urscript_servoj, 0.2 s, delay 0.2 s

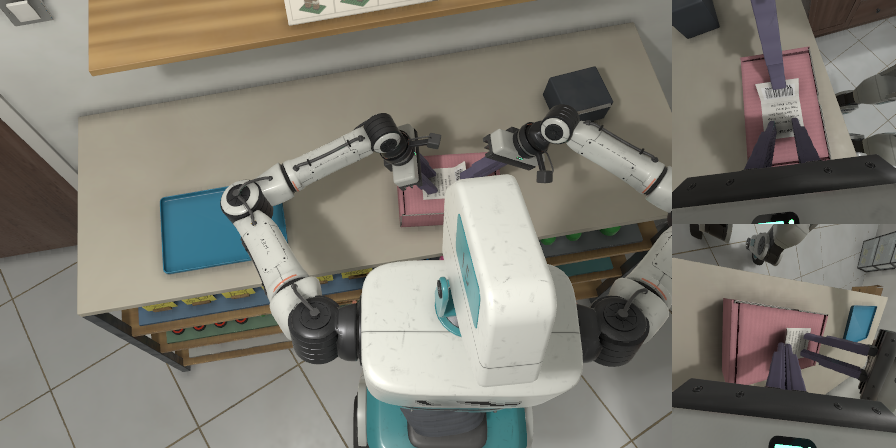R joints 74 45 -77 102 103 -66 -133, 455 -61 944, -3 59 -81, -5 81 59, 0. L joints 73 33 -75 103 86 -75 -21, 452 21 928, 3 -42 -91, -100 -6 -1, 30. Torso joints 369. Base. Camera -185 132 2240, 38 7 -92, 2 -100 -7
servoj([1.2941, 0.7855, -1.3369, 1.7740, 1.7939, -1.1549, -2.3188]) # right
rq_move(255) # right
servoj([1.2786, 0.5806, -1.3033, 1.7931, 1.5010, -1.3100, -0.3607]) # left
rq_move(196) # left
set_torso([0.369])
set_base([0.000, 0.000, 0.0000])

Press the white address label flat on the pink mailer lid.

servoj([1.2955, 0.7811, -1.3378, 1.7664, 1.7991, -1.1615, -2.3160]) # right
rq_move(231) # right
servoj([1.2743, 0.5774, -1.3070, 1.7853, 1.5015, -1.3091, -0.3657]) # left
rq_move(195) # left
set_base([0.000, 0.000, -0.0002])
